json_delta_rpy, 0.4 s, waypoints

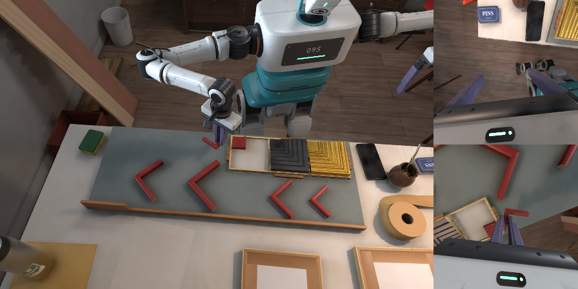R 318 -348 96, 0 -2 -100, -72 -69 1, 12. L 291 365 212, 0 0 -100, 0 -100 0, 128. Base. Camera 871 -448 975, -52 8 -85, 16 99 -1

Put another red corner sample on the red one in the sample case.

{"right": {"position": {"x": 5.0, "y": 95.9, "z": -11.8}, "rotation": {"roll": 0.4, "pitch": -0.1, "yaw": 28.3}, "grip": 0.07}, "left": {"position": {"x": 0.0, "y": 0.1, "z": -0.1}, "rotation": {"roll": -0.1, "pitch": 0.0, "yaw": 0.0}}}
